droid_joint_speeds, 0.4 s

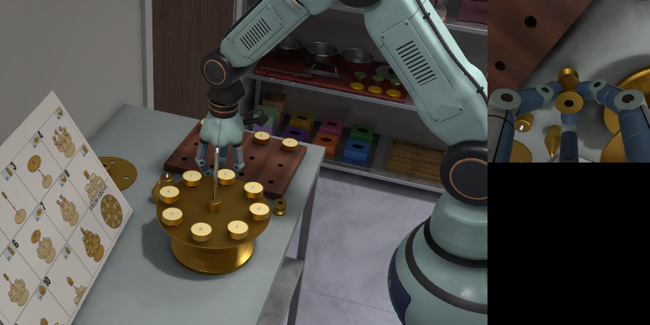R joints 27 29 106 6 39 -115, 419 -220 69, 0 0 -100, 11 99 0, 15, tips 0 -16 146, 14 8 146, -12 8 146. Torso joints 279. Base. Camera 394 942 901, -2 -82 -57, -100 -2 6

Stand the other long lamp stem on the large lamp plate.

[-0.04, -0.39, -0.10, -0.04, 0.50, -0.13, 1.00, 0.000, 0.000, 0.000, 0.000, 0.000, 0.000, -0.002, 0.000, 0.001, 0.000, 0.000, 0.000, 0.000]
